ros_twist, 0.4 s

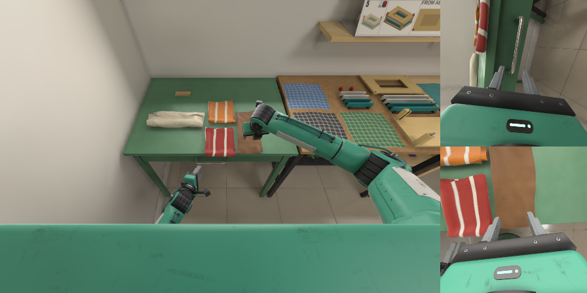R 626 -152 875, 33 0 -94, 9 -100 3, 60. L 505 106 736, 87 -24 -43, -44 0 -90, 40. Base. Head 0 55. Camera 126 -1 1506, 57 0 -82, 0 -100 0

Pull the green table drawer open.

right_twist: {linear: {x: -0.005, y: -0.013, z: -0.013}, angular: {x: 0.07, y: -0.02, z: -0.20}}
right_gripper: {position: 0.060}
left_twist: {linear: {x: 0.018, y: -0.002, z: -0.022}, angular: {x: -0.01, y: -0.06, z: -0.01}}
left_gripper: {position: 0.040}
cmd_vel: {linear: {x: 0.000, y: 0.000}, angular: {z: 0.000}}
head: {pan: 0.00, tilt: 0.00}
